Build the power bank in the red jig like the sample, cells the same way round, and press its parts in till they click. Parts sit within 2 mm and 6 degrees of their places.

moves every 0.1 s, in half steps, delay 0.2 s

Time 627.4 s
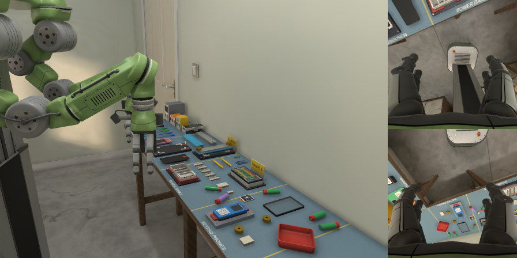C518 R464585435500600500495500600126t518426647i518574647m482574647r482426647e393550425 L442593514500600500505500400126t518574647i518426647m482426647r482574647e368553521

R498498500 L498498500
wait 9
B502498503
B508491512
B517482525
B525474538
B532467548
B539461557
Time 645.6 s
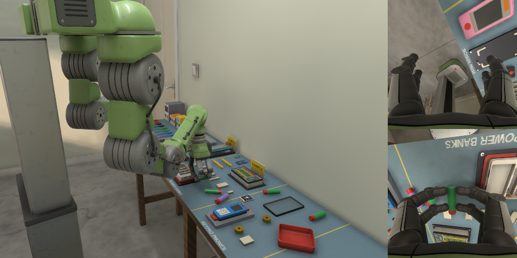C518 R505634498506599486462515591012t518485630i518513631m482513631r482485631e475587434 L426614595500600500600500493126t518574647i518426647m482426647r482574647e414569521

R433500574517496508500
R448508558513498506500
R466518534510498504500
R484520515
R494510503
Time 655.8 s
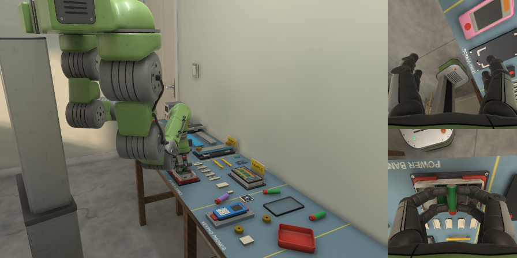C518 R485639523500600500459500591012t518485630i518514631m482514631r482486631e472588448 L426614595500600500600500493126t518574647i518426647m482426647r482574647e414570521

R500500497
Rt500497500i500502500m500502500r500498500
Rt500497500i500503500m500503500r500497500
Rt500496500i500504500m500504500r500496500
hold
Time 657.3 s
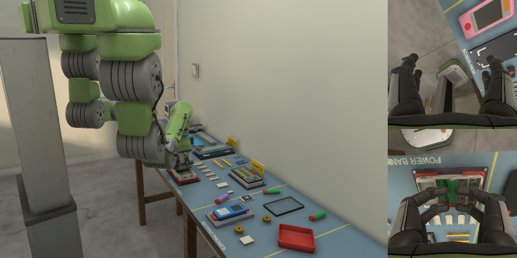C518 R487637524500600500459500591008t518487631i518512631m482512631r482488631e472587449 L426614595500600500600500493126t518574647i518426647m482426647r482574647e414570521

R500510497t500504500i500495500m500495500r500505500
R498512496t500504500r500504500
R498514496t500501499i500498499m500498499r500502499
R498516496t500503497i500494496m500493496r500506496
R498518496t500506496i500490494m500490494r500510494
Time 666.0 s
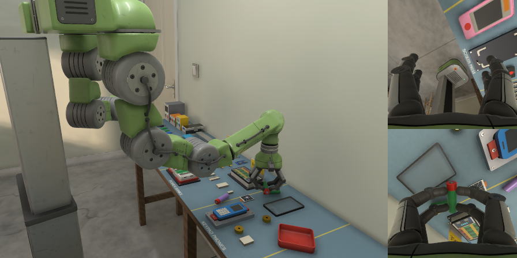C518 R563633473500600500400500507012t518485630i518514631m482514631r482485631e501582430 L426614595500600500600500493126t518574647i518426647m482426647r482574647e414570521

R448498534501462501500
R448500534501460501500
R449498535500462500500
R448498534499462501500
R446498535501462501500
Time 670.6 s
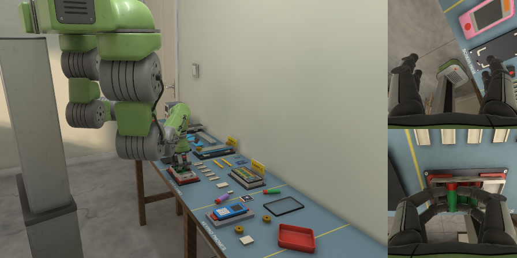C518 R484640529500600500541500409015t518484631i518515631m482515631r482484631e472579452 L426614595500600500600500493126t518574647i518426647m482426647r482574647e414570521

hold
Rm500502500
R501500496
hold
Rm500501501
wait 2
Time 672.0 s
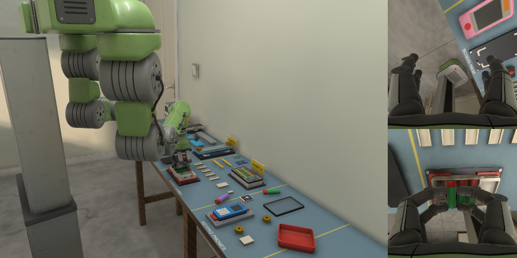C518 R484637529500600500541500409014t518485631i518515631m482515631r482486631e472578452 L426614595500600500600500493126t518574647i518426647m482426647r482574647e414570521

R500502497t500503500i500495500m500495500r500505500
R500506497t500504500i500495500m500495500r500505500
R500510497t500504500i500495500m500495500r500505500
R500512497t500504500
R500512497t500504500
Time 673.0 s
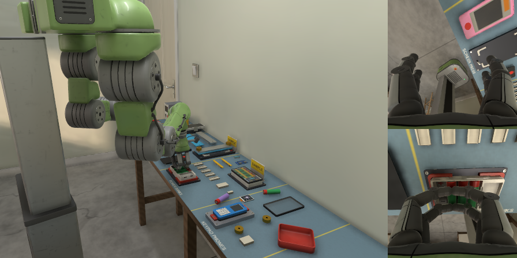C518 R484640529500600500541500409000t518493630i518505630m482506631r482495630e472579453 L426614595500600500600500493126t518574647i518426647m482426647r482574647e414570521

hold
R498488493
R494466492i500490494m500489494r500511494
R479448484t500501498i500496497m500495496r500505496
R465448473t500492500i500508500m500507499r500493499
R460460469t500486501i500517501m500515500r500484500
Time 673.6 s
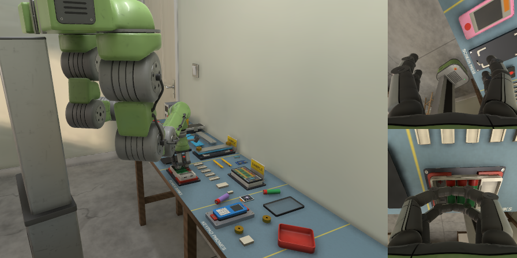C518 R484638528500600500541500409000t518493630i518504630m482506631r482495631e472578452 L426614595500600500600500493126t518574647i518426647m482426647r482574647e414570521

R468476476t500487502i500517501m500515501
R482490487t500492501
Rt500497500
Rr500498500
R500498497
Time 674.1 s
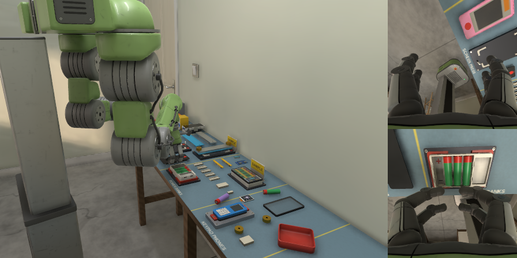C518 R476629523500600500541500409026t518479631i518521631m482520631r482480631e468578447 L426614595500600500600500493126t518574647i518426647m482426647r482574647e414570521

R498498496
B501505496
B503514488
B505524480
B507534472
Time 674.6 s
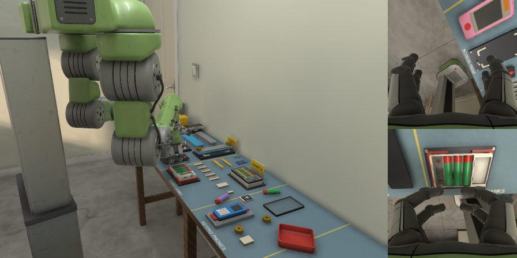C518 R476629523500600500541500409028t518478631i518522631m482522631r482478631e468577447 L426614595500600500600500492126t518574647i518426647m482426647r482574647e414570522

B509542466
B511548460
B512552457
B512554455
B513554454
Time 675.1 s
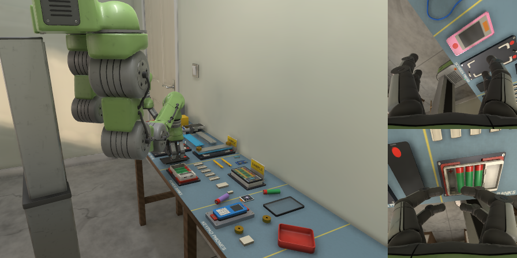C518 R478629533500600500532500405028t518478631i518522631m482522631r482478631e463577460 L435614609500600500599500483126t518574647i518426647m482426647r482574647e417570540

B513552456
B511549459
B509544464
B508536469
B507528476
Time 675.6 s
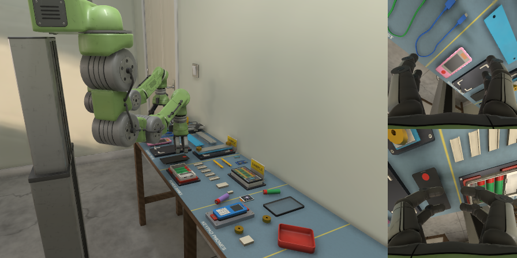C518 R484629550500600500517500401028t518478631i518522631m482522631r482478631e457577479 L454614632500600500594500467126t518574647i518426647m482426647r482574647e424570566

B504519484
B501509493
hold
hold
hold
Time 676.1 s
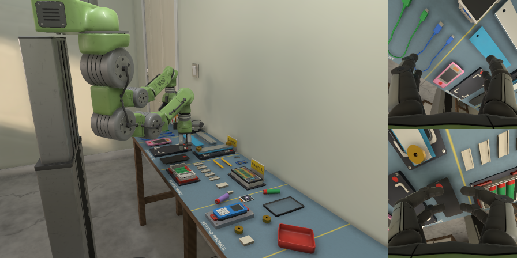C518 R489629558500600500507500400028t518478631i518522631m482522631r482478631e455578489 L467614644500600500591500459126t518574647i518426647m482426647r482574647e429570577

hold
hold
hold
hold
hold
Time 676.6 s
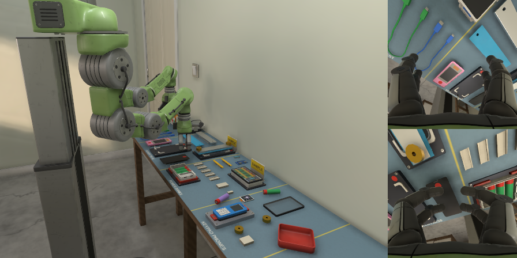C518 R488629557500600500507500400028t518478631i518522631m482522631r482478631e455577489 L466614643500600500591500459126t518574647i518426647m482426647r482574647e429570578

R510482485
R528468473
R553474455
R571490438
R581498427
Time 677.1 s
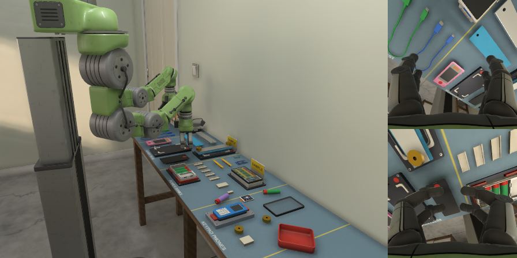C518 R490627556500600500507500400028t518478631i518522631m482522631r482478631e456576488 L466614643500600500591500459126t518574647i518426647m482426647r482574647e429570578

R584498426
R584498426
R584498426
R584500426500498500500
R584498426
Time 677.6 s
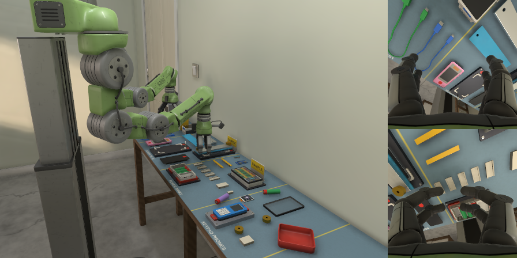C518 R513624538500600500507500400028t518478631i518522631m482522631r482478631e462575480 L466614643500600500591500459126t518574647i518426647m482426647r482574647e429570578

R584498426
R584500426499500497500
R586500427
R584498426
R584496426
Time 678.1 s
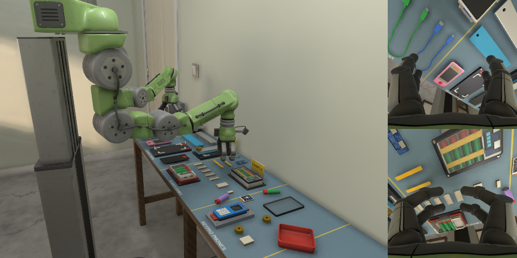C518 R533625521499600501508501400028t518478631i518522631m482522631r482478631e472573475 L466614643500600500591500459126t518574647i518426647m482426647r482574647e429570578

R584498426
R584498426501498498500
R583500428
R577508432
R567518441
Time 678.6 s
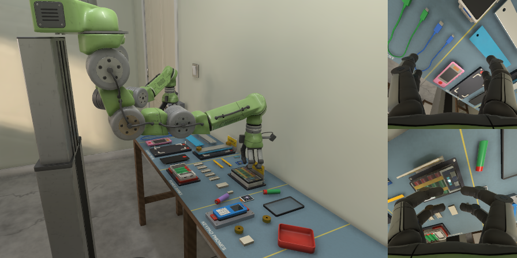C518 R558625500499600500509500400028t518478631i518522631m482522631r482478631e487568471 L466614643500600500591500459126t518574647i518426647m482426647r482574647e429570578

R544534460
R521546480
R505548493
R498536499
R496520498
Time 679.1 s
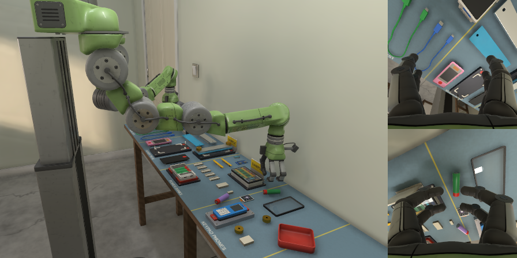C518 R573630487499600501509501400028t518478631i518522631m482522631r482478631e499564467 L466614643500600500591500459126t518574647i518426647m482426647r482574647e429570578

hold
R498500499
R498500499
hold
R497500497
R499510491
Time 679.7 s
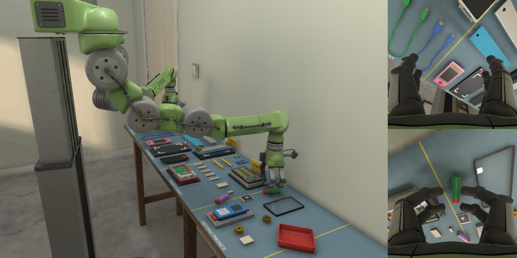C518 R574637487500600500509500400028t518478631i518522631m482522631r482478631e499566467 L466614643500600500591500459126t518574647i518426647m482426647r482574647e429570578

R502522486
R501526487
R499522491
R498518495
R497514497t500504500i500497500m500496500r500503500
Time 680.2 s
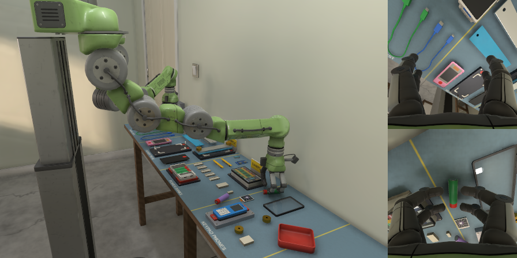C518 R574641485500600500509500400028t518478631i518522631m482522631r482478631e500567467 L466614643500600500591500459126t518574647i518426647m482426647r482574647e429570578

R498508499t500506500i500495500m500494500r500505500
R498504499i500495500r500505500
Rt500503500i500495500m500494500r500505500
Rt500502500i500495500m500494500r500505500
Rt500503500i500495500m500494500r500505500
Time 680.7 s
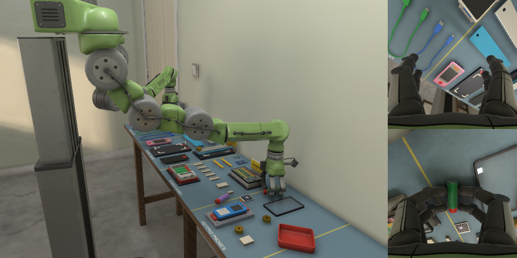C518 R574645485500600500509500400018t518483631i518518631m482517631r482483631e500568466 L466614643500600500591500459126t518574647i518426647m482426647r482574647e429570578

Rt500503500i500495500m500499499r500501500
Rt500499499i500499499m500498498r500502499
Rt500501498i500496497m500493496r500506497
Rt500504497i500492495m500490495r500510495
Rt500506497i500490495m500488494r500512494
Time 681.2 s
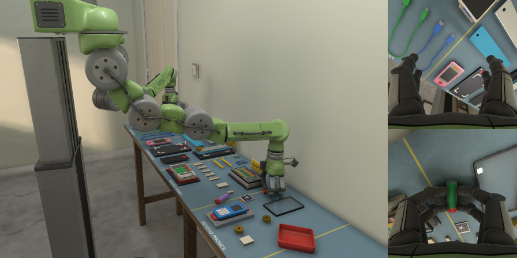C518 R574645485500600500509500400013t518484631i518514631m482514631r482485631e500568466 L466614643500600500591500459126t518574647i518426647m482426647r482574647e429570578

Rt500506497
R499496497
R497476497
R496452498498502499500r500512493
R483440506498514499500
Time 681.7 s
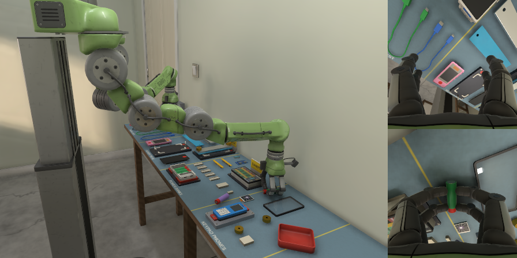C518 R574644485500600500509500400012t518485630i518513631m482513631r482485631e500568466 L466614643500600500591500459126t518574647i518426647m482426647r482574647e429570578

R469438513500524500500
R460456518502532501500
R457478521500536500500
R454494522499538502500
R454498522499538502500
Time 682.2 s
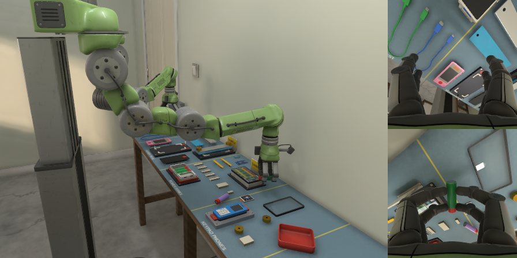C518 R568631488501600500491501400012t518485630i518513631m482513631r482485631e494569467 L466614643500600500591500459126t518574647i518426647m482426647r482574647e429570578

R455500521499538502500
R455500521502538501500
R457498521502538501500
R454500522500538500500
R456498523500538500500
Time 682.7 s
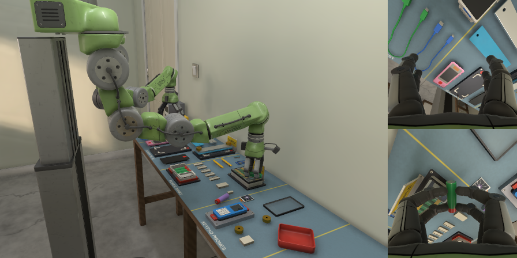C518 R556631494501600500457501410012t518485630i518513631m482513631r482485631e484574468 L466614643500600500591500459126t518574647i518426647m482426647r482574647e429570578

R455500521499538502500
R457498521501538503500
R457500521502536501500
R455500521500536500500
R455498521499538502500
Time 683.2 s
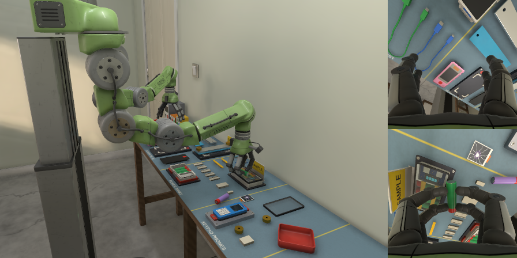C518 R545631501501600500428501430012t518485630i518513631m482513631r482485631e476579469 L466614643500600500591500459126t518574647i518426647m482426647r482574647e429570578

R457498521500538500500
R457500521500538500500
R455500521502538501500
R455498521502536501500
R455500521499536502500
